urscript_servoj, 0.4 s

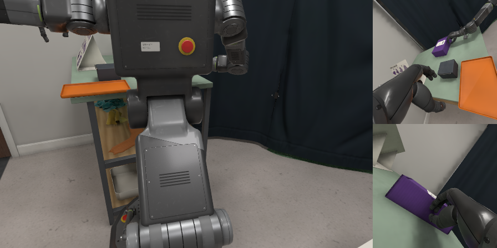R joints 51 32 -74 96 -33 -56 92, 618 -93 866, 74 5 -67, 67 6 74, 7, tips 15 36 124, 24 58 125, 7 58 125, -10 40 66, -22 39 60. L joints 68 98 -52 107 125 -62 -40, 387 409 1052, 13 -12 -98, -69 70 -18, 70, tips 15 -5 125, 24 -89 125, 6 -89 126, -10 -40 66, -21 -39 60. Torso joints 267. Base. Camera -722 87 1148, 87 -21 -44, -22 -98 2
servoj([0.8954, 0.5586, -1.2984, 1.6810, -0.5734, -0.9802, 1.6067]) # right
rq_move(235) # right
set_thumb([0.015, 0.036, 0.124]) # right
set_index([0.024, 0.058, 0.125]) # right
set_middle([0.007, 0.058, 0.125]) # right
set_ring([-0.010, 0.040, 0.066]) # right
set_little([-0.022, 0.039, 0.060]) # right
servoj([1.1785, 1.7145, -0.9130, 1.8658, 2.1862, -1.0785, -0.6932]) # left
rq_move(70) # left
set_thumb([0.015, -0.005, 0.125]) # left
set_index([0.024, -0.089, 0.125]) # left
set_middle([0.006, -0.089, 0.126]) # left
set_ring([-0.010, -0.040, 0.066]) # left
set_little([-0.021, -0.039, 0.060]) # left
set_torso([0.267])
set_base([0.000, 0.000, 0.0000])

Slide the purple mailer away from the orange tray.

servoj([0.9691, 0.4375, -1.2864, 1.4380, -0.5591, -0.8616, 1.6295]) # right
rq_move(234) # right
set_thumb([0.015, 0.035, 0.124]) # right
set_middle([0.007, 0.059, 0.125]) # right
set_little([-0.021, 0.039, 0.060]) # right
set_little([-0.021, -0.039, 0.059]) # left
set_base([0.000, 0.000, 0.0001])
